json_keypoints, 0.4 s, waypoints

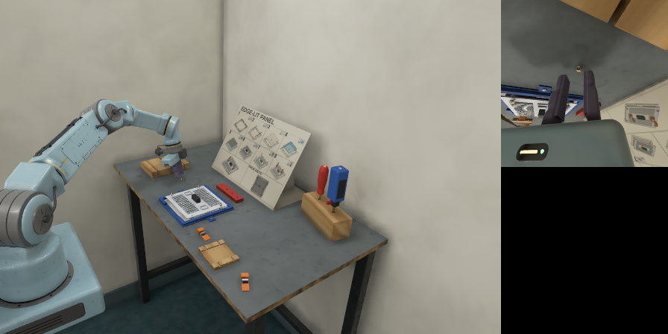R 626 400 835, 13 -18 -98, 81 59 0, 22. Base. Camera 71 -796 1481, 55 72 -43, 81 -59 4
{"arm": {"points": [610.8, 420.9, 951.9, 609.0, 387.3, 834.8, 642.7, 411.9, 834.7]}, "base": [0.0, 0.0, 0.000]}

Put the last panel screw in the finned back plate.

{"arm": {"points": [609.6, 416.2, 931.9, 608.4, 382.7, 814.8, 641.8, 407.7, 814.7]}, "base": [0.1, 0.0, 0.000]}
